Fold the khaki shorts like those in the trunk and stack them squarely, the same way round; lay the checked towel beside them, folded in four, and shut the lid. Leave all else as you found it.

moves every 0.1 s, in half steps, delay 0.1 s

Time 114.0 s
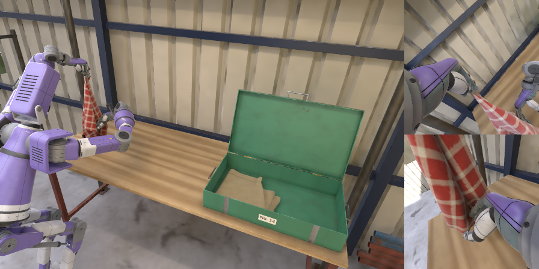C529 R337695615438567459457516589043t515518624i521576625m504576625r488577622e397679544 L327616629517594530433533434000t514443619i522453624m504451625r487453622e246628604

hold
hold
hold
hold
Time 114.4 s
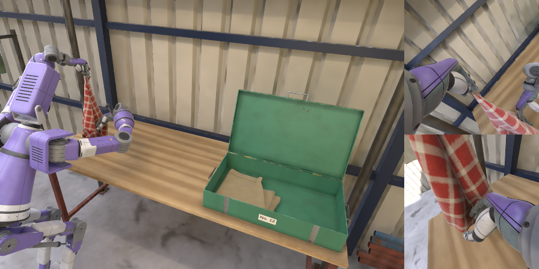C529 R336696614438567459457516589043t515518624i521576625m504576625r488577622e397679544 L327616629517594530433533434000t514443619i522453624m504451625r487453622e246628604

hold
hold
hold
hold
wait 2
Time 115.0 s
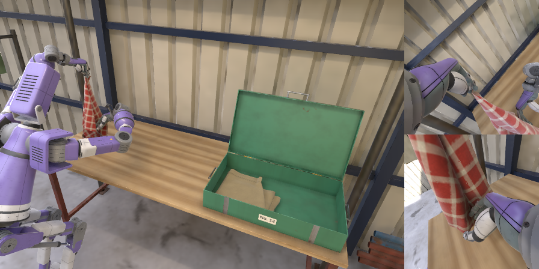C529 R336696614438567459457516589043t515518624i521576625m504576625r488577622e397679544 L327616629517594530433533434000t514443619i522453624m504451625r487453622e246628604

hold
R496498493t500501500i500499500m500499500r500499500
R494498487t500505500i500495500m500495500r500495500
R494498485
R492496486i500496500m500496500r500495500
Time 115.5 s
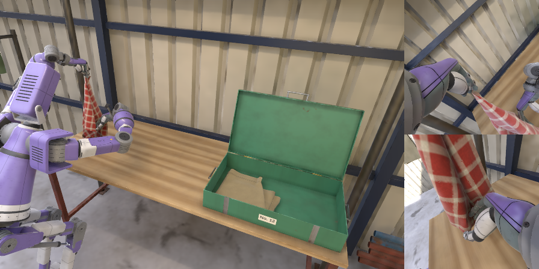C529 R336695613438567459457516589040t515519624i521574625m504574625r488575622e398680543 L327616629517594530433533434000t514443619i522453624m504451625r487453622e246628604

R492496486t500503500r500494500
R494498487t501513498i500493499m500496499r500494500
R496498493t501500500i500499500m500499500r499500500
Rt501507499i500494499m500496499r500496500
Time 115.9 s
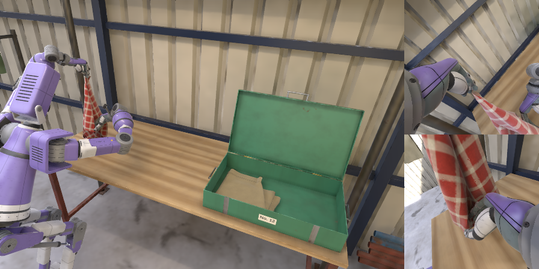C529 R334695610438567459457516589028t515526624i521569625m504570625r488567622e399680541 L327616629517594530433533434000t514443619i522453624m504451625r487453622e246628604

Rt501510497i500492498m500495499r500495500
Rt500508498i500494499m500496499r500495500
Rt500501500i500499500m500498500r500497500
Rt499496502r500498500
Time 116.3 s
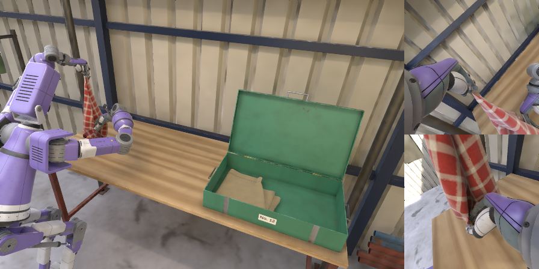C529 R334695610438567459457516589011t516536621i521561624m504565624r488563622e399680541 L327616629517594530433533434000t514443619i522453624m504451625r487453622e246628604

Rt499495502i500502501r500498500
Rr500498500
Rm500499501r500498500
Rt500495501i500504501m500503501r500506500
Rt500493501i500507501m500506501r500510500
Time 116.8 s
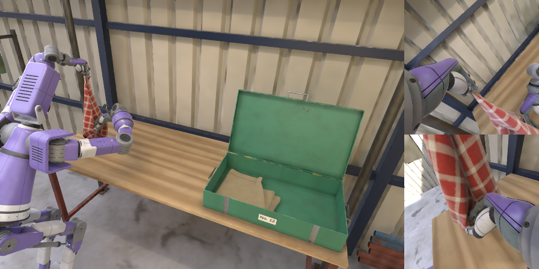C529 R334695610438567459457516589017t515531624i521563625m504564625r488560622e399680541 L327616629517594530433533434000t514443619i522453624m504451625r487453622e246628604

Ri500506500r500510500
Rm500503500
hold
hold
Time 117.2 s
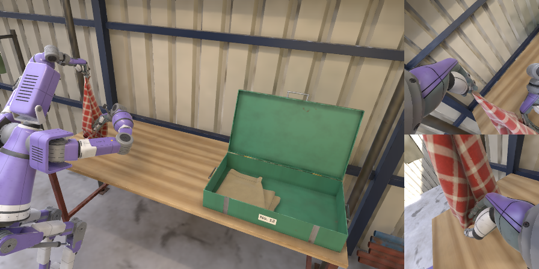C529 R334695610438567459457516589030t515524624i521570625m504570626r488570622e399680541 L327616629517594530433533434000t514443619i522453624m504451625r487453622e246628604

hold
hold
hold
hold
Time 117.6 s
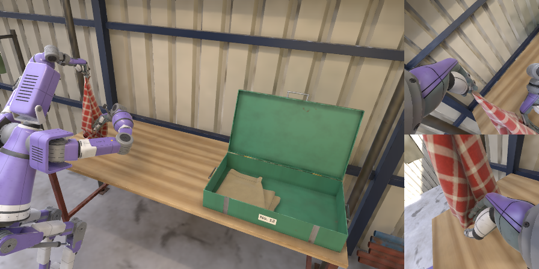C529 R334695610438567459457516589030t515524624i521570625m504570625r488571622e399680541 L327616629517594530433533434000t514443619i522453624m504451625r487453622e246628604

hold
hold
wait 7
B500497500
B499492500
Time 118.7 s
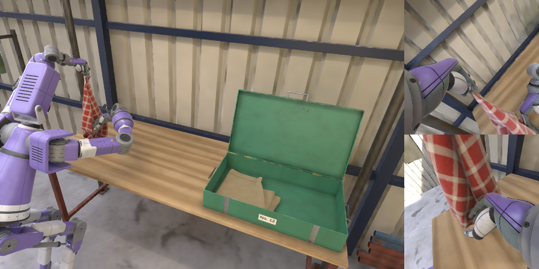C529 R334695610438567459457516589030t515524624i521570625m504570625r488571622e399680541 L327616629517594530433533434000t514443619i522453624m504451625r487453622e246628604

R501500498 B498487500
R503500497 B498482500
B498477500
B498472500
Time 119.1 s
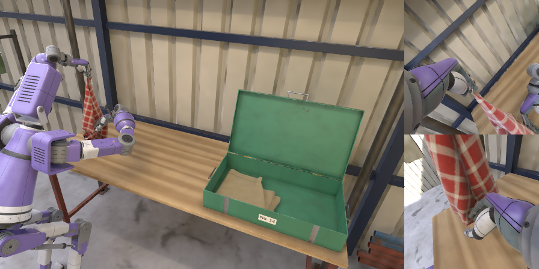C529 R338695607438567459457516589030t515524624i521570625m504570625r488571622e403680538 L331616626517594530433533434000t514443619i522453624m504451625r487453622e250628601

B497469500
B497467500
B496465500
B496464501
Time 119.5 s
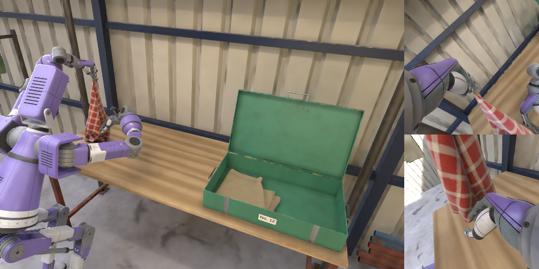C529 R352695599438567459457516589030t515524624i521570625m504570625r488571622e418680529 L345616619517594530433533434000t514443619i522453624m504451625r487453622e265628593

B497464501
B497465500
B497466500
B497469500
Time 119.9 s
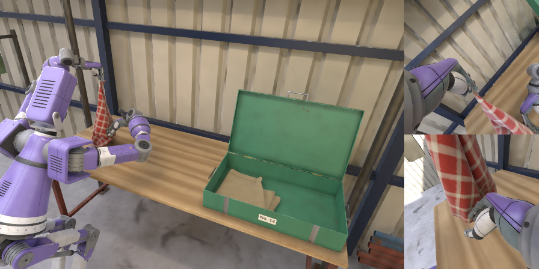C529 R363695593438567459457516589030t515524624i521570625m504570625r488571622e429680524 L356616612517594530433533434000t514443619i522453624m504451625r487453622e275628587

B497472500
B497475500
B498480500
B499486500
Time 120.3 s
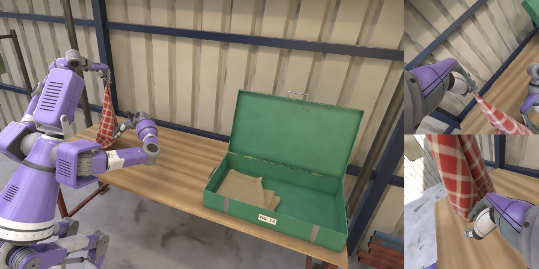C529 R374695586438567459457516589030t515524624i521570625m504570625r488571622e439680517 L368616605517594530433533434000t514443619i522453624m504451625r487453622e286628580

B499491500
hold
hold
hold
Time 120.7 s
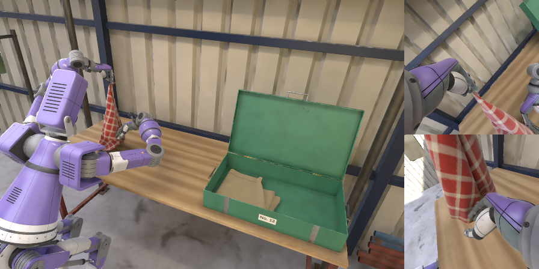C529 R378695584438567459457516589030t515524624i521570625m504570625r488571622e443680515 L371616603517594530433533434000t514443619i522453624m504451625r487453622e290628578

hold
hold
hold
hold
